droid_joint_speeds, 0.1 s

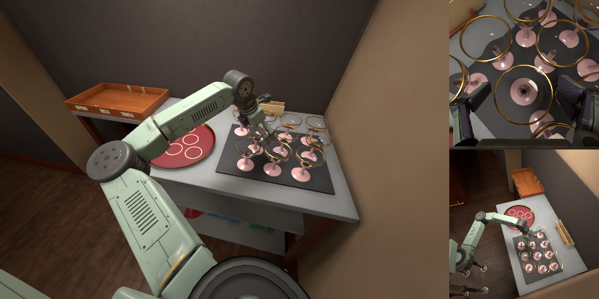R joints -70 94 74 105 80 75 4, 773 66 106, 38 -32 -87, -65 -76 0, 112. Torso joints 574. Camera 234 27 508, 68 24 -69, 33 -94 0

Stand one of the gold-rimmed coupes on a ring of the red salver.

[-0.01, 0.00, 0.00, 0.01, 0.00, 0.00, 0.00, 0.28, 0.000]
